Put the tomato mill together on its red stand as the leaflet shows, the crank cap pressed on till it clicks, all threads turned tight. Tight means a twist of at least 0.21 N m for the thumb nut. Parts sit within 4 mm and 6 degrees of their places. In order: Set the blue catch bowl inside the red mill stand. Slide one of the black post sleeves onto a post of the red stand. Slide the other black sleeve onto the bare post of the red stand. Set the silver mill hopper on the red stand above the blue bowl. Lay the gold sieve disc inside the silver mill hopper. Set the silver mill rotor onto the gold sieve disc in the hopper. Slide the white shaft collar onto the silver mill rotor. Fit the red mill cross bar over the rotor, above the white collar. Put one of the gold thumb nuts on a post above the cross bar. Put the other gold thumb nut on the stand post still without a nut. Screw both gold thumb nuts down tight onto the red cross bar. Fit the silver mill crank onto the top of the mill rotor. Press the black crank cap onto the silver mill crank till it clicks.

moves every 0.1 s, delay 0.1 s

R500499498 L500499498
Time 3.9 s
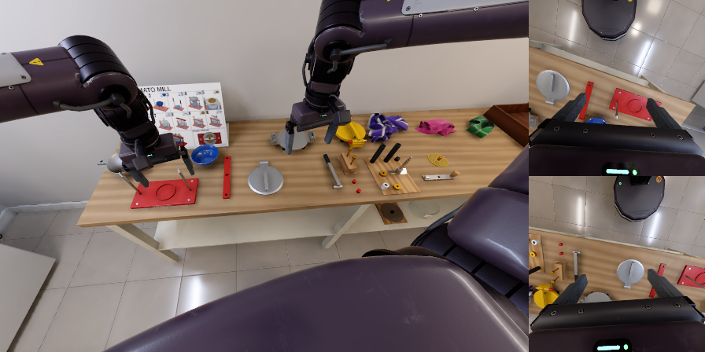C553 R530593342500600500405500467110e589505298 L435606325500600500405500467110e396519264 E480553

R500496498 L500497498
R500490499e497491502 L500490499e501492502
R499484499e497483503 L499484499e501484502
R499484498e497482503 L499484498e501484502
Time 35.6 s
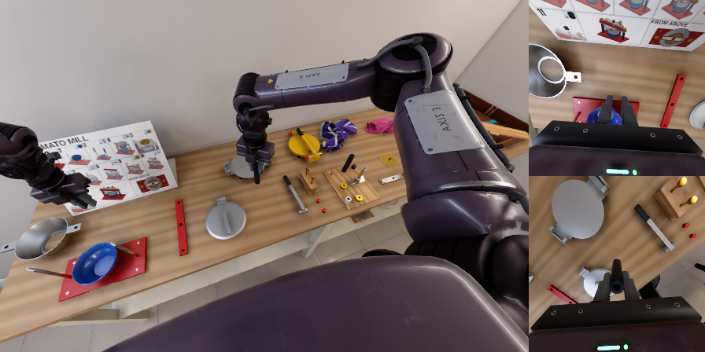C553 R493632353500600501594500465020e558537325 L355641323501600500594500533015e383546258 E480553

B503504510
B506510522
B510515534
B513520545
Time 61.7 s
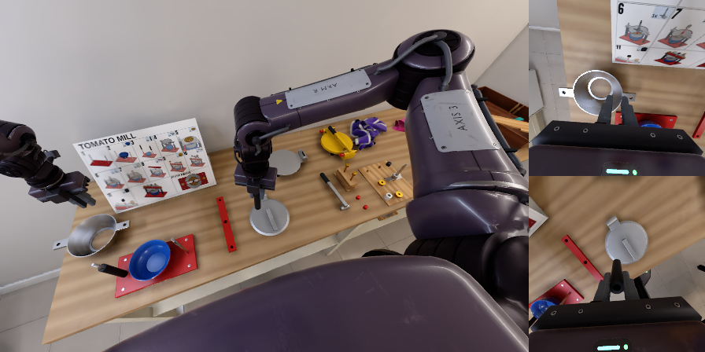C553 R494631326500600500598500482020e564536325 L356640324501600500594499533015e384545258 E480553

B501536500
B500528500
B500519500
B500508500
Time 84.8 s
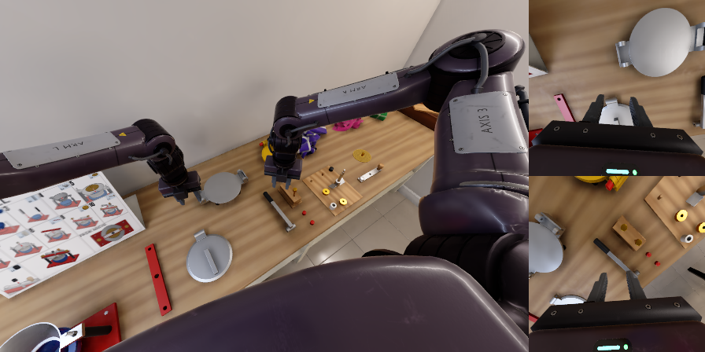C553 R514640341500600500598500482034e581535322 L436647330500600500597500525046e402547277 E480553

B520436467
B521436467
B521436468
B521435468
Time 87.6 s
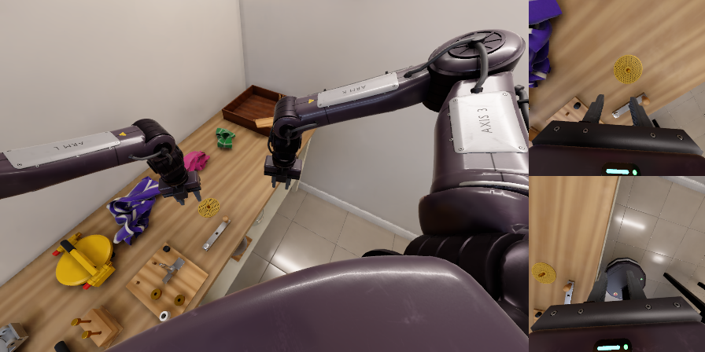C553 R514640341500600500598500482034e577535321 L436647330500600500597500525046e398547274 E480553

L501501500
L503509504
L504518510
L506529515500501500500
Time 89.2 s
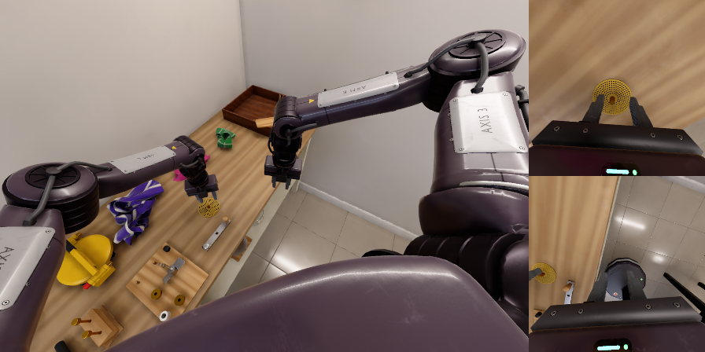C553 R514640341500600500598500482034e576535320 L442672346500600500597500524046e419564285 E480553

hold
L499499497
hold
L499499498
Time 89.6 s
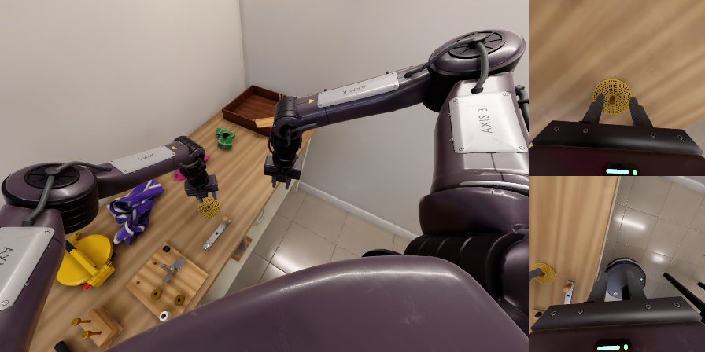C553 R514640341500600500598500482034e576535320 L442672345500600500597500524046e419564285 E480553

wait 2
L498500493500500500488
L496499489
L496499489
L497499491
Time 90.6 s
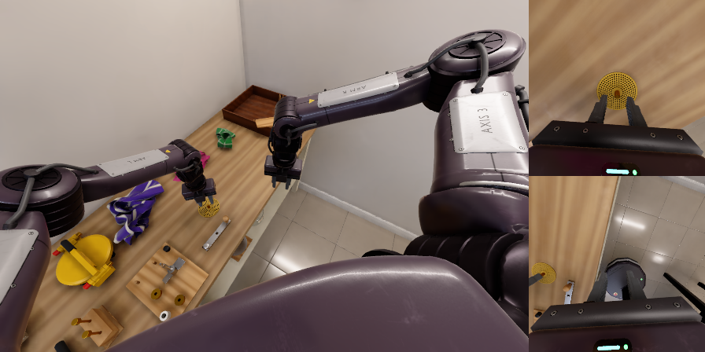C553 R514640341500600500598500482034e576535320 L441672341500600500597500524034e414563283 E480553

hold
L499509498500501500500
L500518498
L500518498
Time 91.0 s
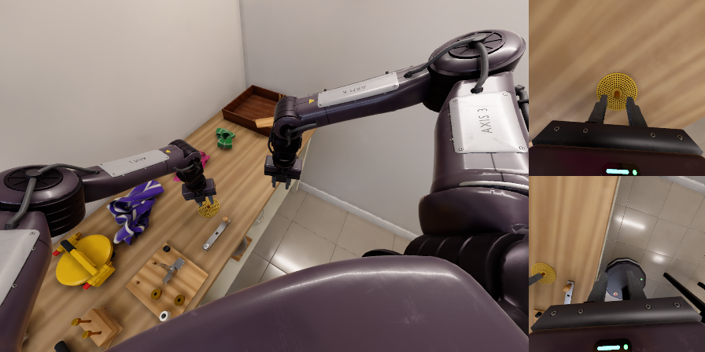C553 R514640341500600500598500482034e576535321 L440675341500600500597500523034e416566283 E480553

L500514498
L500508498
hold
hold
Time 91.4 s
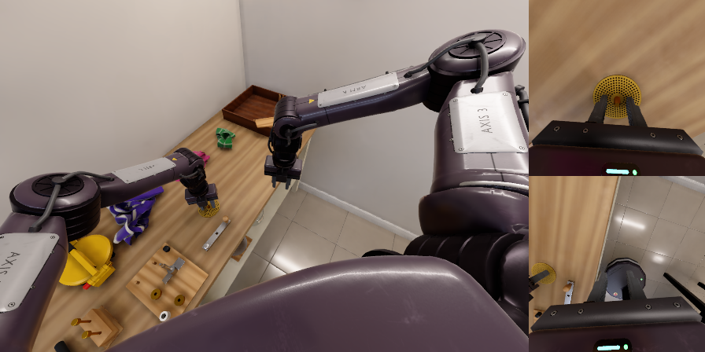C553 R514640341500600500598500482034e576535320 L441680341500600500597500523034e418569283 E480553

hold
L499499498500500500466
hold
hold
hold
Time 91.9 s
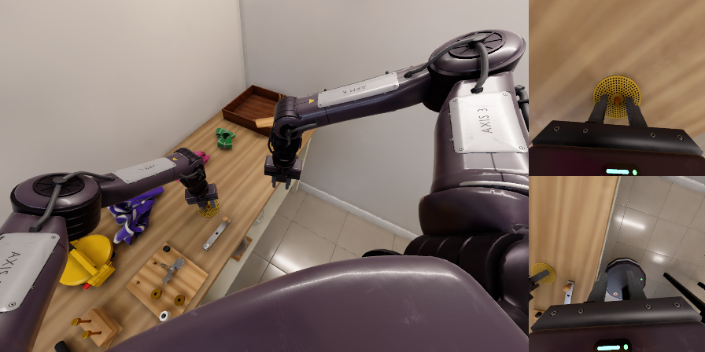C553 R514640341500600500598500482034e576535320 L441680341500600500597500523023e418569283 E480553

hold
hold
L496495498
L491487496
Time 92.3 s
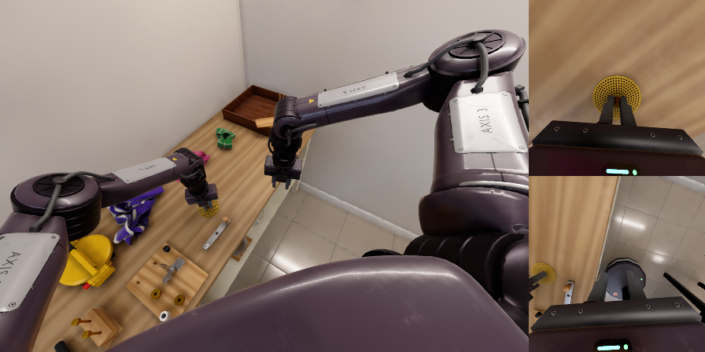C553 R514640341500600500598500482034e576535320 L440680341500600499597500523011e417568283 E480553

L480481493501501500500
L467479488
L458478486500502500500
L455477485499503500500e473480485
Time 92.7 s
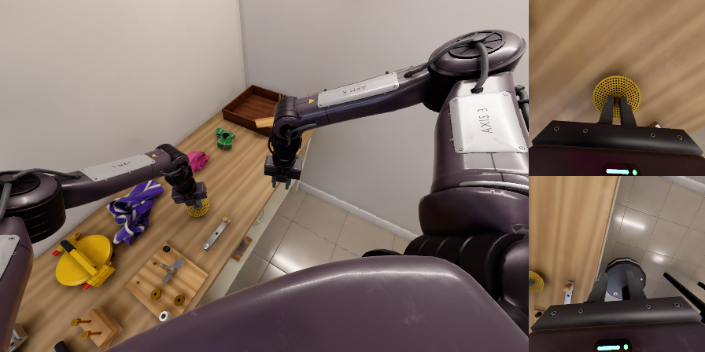C553 R514640341500600500598500482034e576535320 L427671338500600501598500521011e405561278 E480553

L454477484499503500500e475478484
L454477485500502500500e475482482
L454477485500502500500e477484481
L453477485500502500500
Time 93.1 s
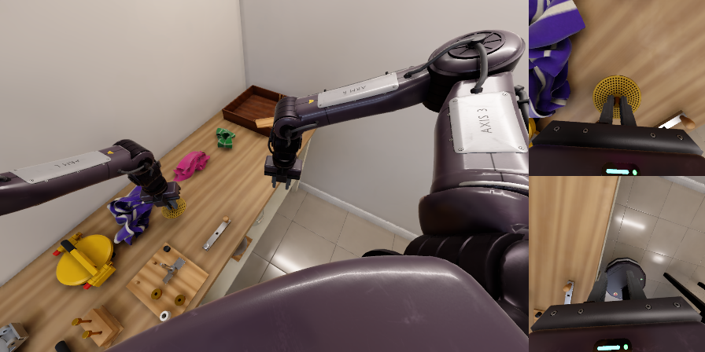C553 R514640341500600500598500482034e577535321 L407662332500600500599500517011e392552269 E480553

L453480484500502500500
L452483484500502500500e483495480
L452487484500503500500e486499482
L451490484500503500500e489500485
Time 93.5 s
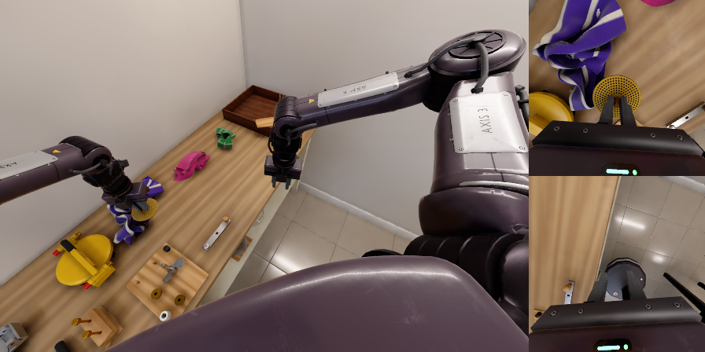C553 R514640341500600500598500482034e577535321 L386654326500600500599500513011e384547259 E480553

L450494485500503500500e492503489
L450497484e495508491
L452499484499502501500
L456499486500503501500
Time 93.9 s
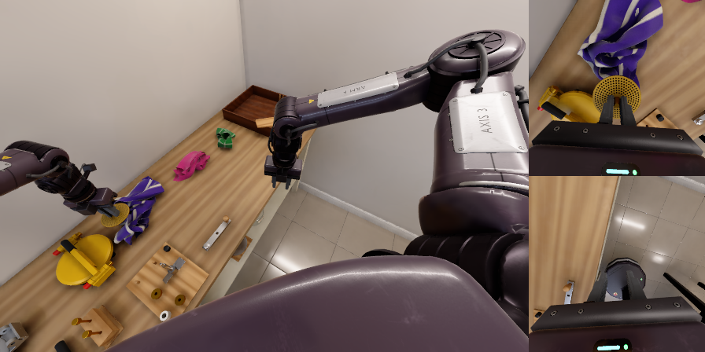C553 R514640341500600500598500482034e577535321 L363653319500600500600500510011e380549254 E480553

L466499489e500508502
L476498491500501500500e502509504
L487498494e503507506
L496498497
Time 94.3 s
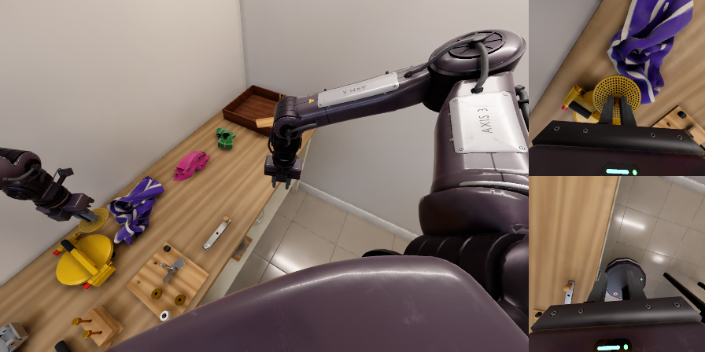C553 R515640341500600500598500482034e577535321 L352653316501600500600499507011e380552253 E480553

L501499499500500501500
hold
hold
hold
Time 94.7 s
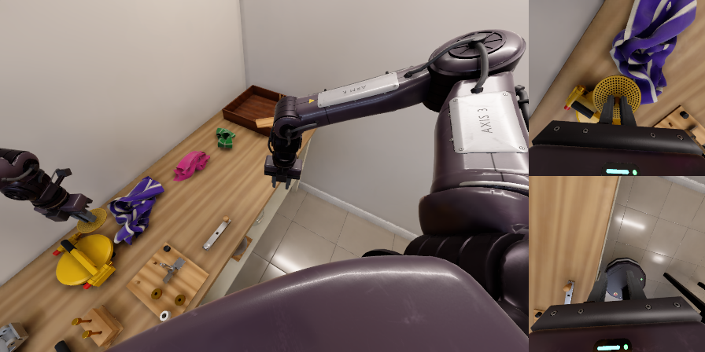C553 R514640341500600500598500482034e577535321 L351653316500600500600500507011e380552253 E480553

hold
L503498499
hold
L503498499
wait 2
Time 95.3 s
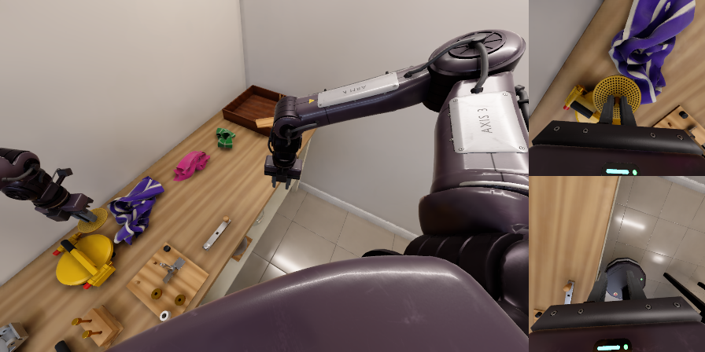C553 R514640341500600500598500482034e577535321 L352653316500600500600500507011e380552253 E480553

hold
B498503504
B494510511
B488518520
B482526529
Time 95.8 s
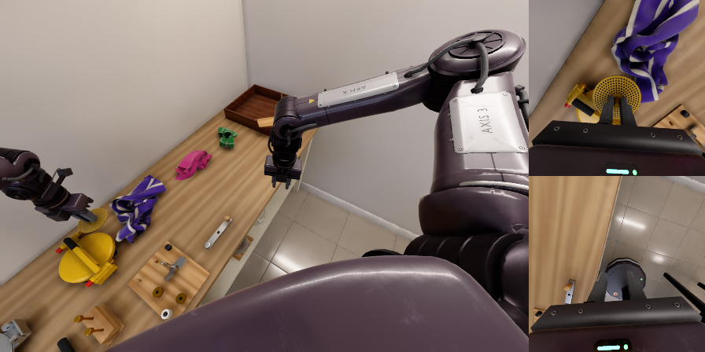C554 R514641340500600500598500482034e574535318 L351652315499600499600501507011e377551249 E480553

L496500494501500499500 B477533538
B473539545
B469544551
B466548555
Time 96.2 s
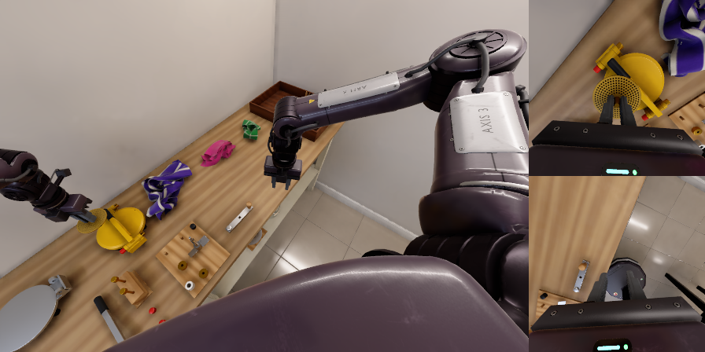C554 R514640340500600500598500482034e573535319 L351653315500600500600500507011e377552247 E480553

B463551559
B462553562
B461554564
B460555565
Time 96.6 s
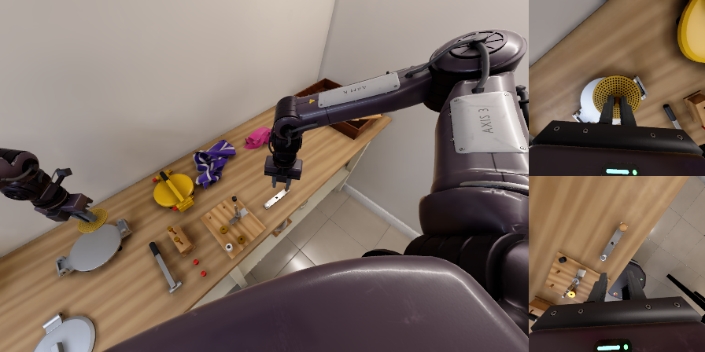C554 R515640340500600500598500482034e572535319 L352653316500600500600500507011e376552246 E480553

L502498498 B461554563
B463551560
B466547555
B470543550
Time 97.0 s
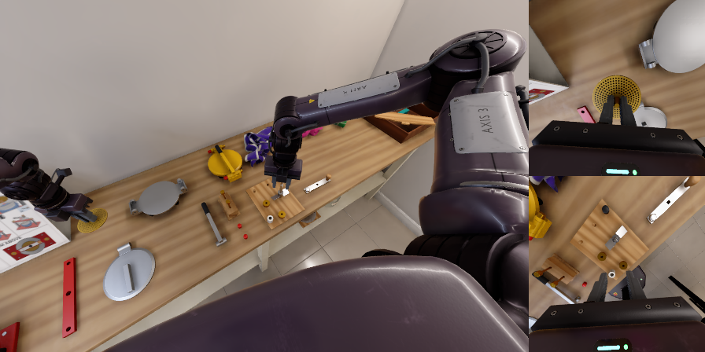C553 R515640341501600500598500482034e575535320 L352653316501600500600499507011e378552248 E480553

B474538544
B478531537
B483525529
B488517520
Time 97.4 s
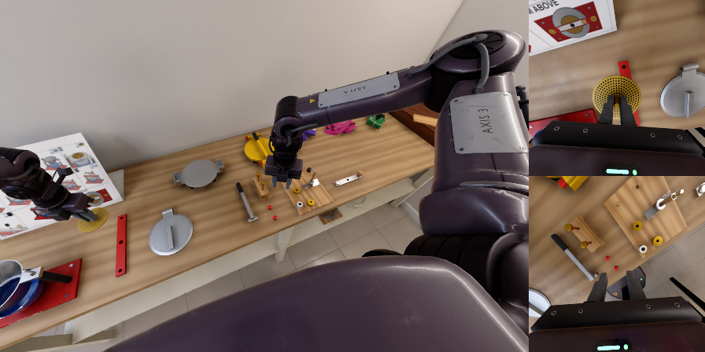C553 R515640341500600500598500482034e576535321 L353653317500600500600500507011e380552252 E480553

B494510511
hold
hold
hold
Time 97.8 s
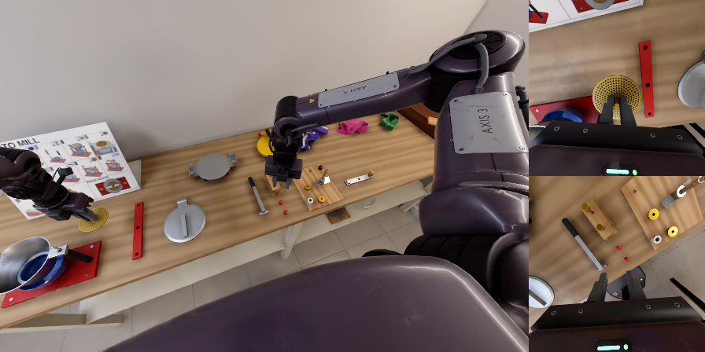C553 R515640342500600500598500482034e578535322 L353653317500600500600500507011e381552255 E480553

hold
hold
R500498497 L500498497 E501500
E516494
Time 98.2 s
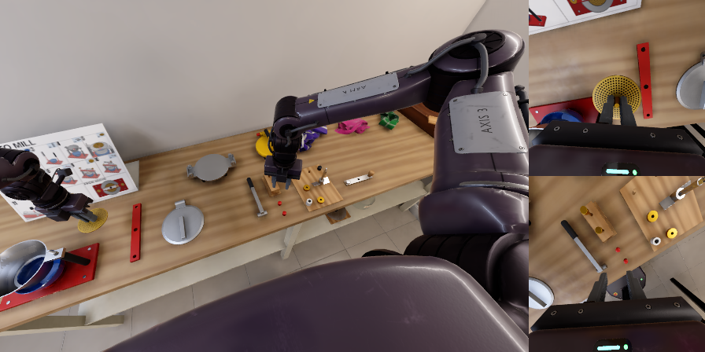C553 R514640341500600500598500482034e577535320 L352653316500600500600500507011e380552253 E480553

E543484
E571474
L502499499 E584470
E575473
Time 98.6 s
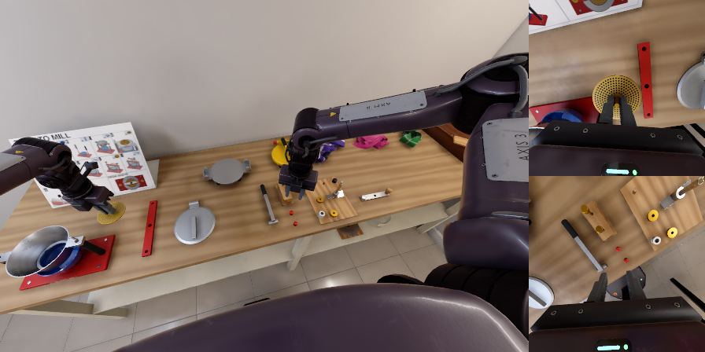C549 R536642335500600500593500463034e593536303 L371654342500600500599500488011e386553275 E492549

E549483
hold
L501498498
hold
